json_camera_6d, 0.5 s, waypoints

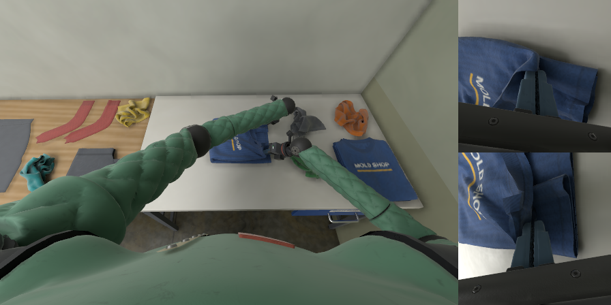R 186 -1 947, -56 10 82, 82 23 53, 2. L 163 -177 1057, -53 20 82, 82 38 43, 2. Base. Head 0 58. Camera 1675, 0 -52 -85
{"right": {"position": [0.186, -0.001, 0.947], "rotation": [0.137, -0.968, 0.209, 0.819, 0.230, 0.526], "gripper": 0.002}, "left": {"position": [0.163, -0.177, 1.057], "rotation": [0.221, -0.904, 0.366, 0.818, 0.377, 0.434], "gripper": 0.002}, "base": [0.000, 0.000, 0.000], "head": [0.001, 1.013]}

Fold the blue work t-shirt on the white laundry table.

{"right": {"position": [0.193, 0.005, 0.953], "rotation": [0.138, -0.968, 0.210, 0.819, 0.230, 0.526], "gripper": 0.022}, "left": {"position": [0.173, -0.172, 1.062], "rotation": [0.221, -0.906, 0.360, 0.818, 0.374, 0.438], "gripper": 0.022}, "base": [0.000, 0.000, 0.000], "head": [0.002, 1.013]}
